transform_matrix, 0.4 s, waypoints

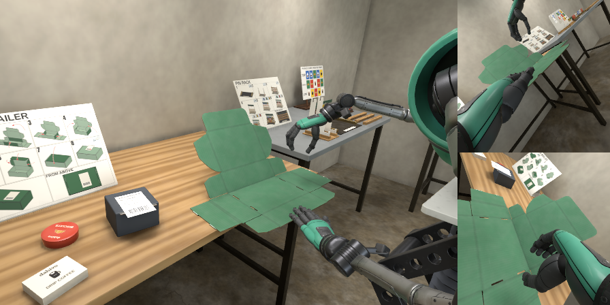R 530 -113 937, 8 10 -99, 70 71 13, 43, tips 15 19 124, 21 77 125, 4 79 125, -12 80 122, -28 82 109. L 298 101 763, 43 -27 -86, -74 44 -51, 28, tips 55 -104 75, 26 -140 101, 4 -153 102, -18 -145 97, -39 -122 85. Base. Camera -68 776 1308, 69 -63 -36, -65 -76 6
right matrix: -0.714 0.695 0.082 0.530 0.700 0.708 0.095 -0.113 0.009 0.125 -0.992 0.937; gripper: 0.043; thumb: 0.015 0.019 0.124; index: 0.021 0.077 0.125; middle: 0.004 0.079 0.125; ring: -0.012 0.080 0.122; little: -0.028 0.082 0.109
left matrix: -0.521 -0.737 0.430 0.298 -0.854 0.443 -0.274 0.101 0.012 -0.510 -0.860 0.763; gripper: 0.028; thumb: 0.055 -0.104 0.075; index: 0.026 -0.140 0.101; middle: 0.004 -0.153 0.102; ring: -0.018 -0.145 0.097; little: -0.039 -0.122 0.085
base: 0.000 0.000 0.000

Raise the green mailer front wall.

right matrix: -0.885 0.465 0.037 0.556 0.466 0.883 0.056 -0.029 -0.006 0.067 -0.998 0.908; gripper: 0.050; thumb: 0.015 0.014 0.124; index: 0.021 0.079 0.126; ring: -0.013 0.080 0.122
left matrix: -0.522 -0.737 0.429 0.297 -0.853 0.443 -0.275 0.101 0.013 -0.510 -0.860 0.763; thumb: 0.055 -0.103 0.076; index: 0.027 -0.143 0.097
